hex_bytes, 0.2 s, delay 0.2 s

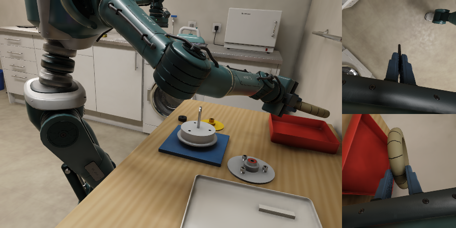R 413 242 724, 80 38 47, 32 -93 19, 26. L -69 137 1233, 0 100 -1, -91 0 -42, 5. Base. Camera 371, 2 38 92, 100 -6 0

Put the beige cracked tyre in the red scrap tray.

7FA6E6871800800800FF6800800800800800800FFE800800800
